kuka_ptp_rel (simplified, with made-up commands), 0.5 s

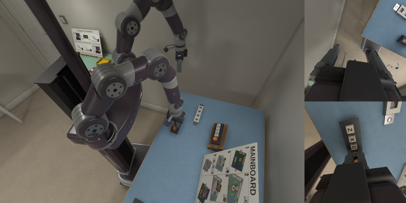R joints -43 46 36 86 0 12 -33, 333 62 35, 1 1 -100, 97 -25 0, 17. L joints 42 23 22 107 0 28 -42, 328 428 206, 0 0 -100, 0 -100 0, 94. Torso joints 845. Base. Camera 383 -417 805, -23 63 -74, 97 19 -13

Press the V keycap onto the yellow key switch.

R: PTP_REL {A1 -0.02, A2 -0.01, A3 0.00, A4 0.04, A5 -1.25, A6 0.10, A7 1.17}
R: GRIP(64.7)
L: PTP_REL {A1 -0.05, A2 -0.08, A3 0.07, A4 0.13, A5 -0.03, A6 -0.15, A7 0.07}
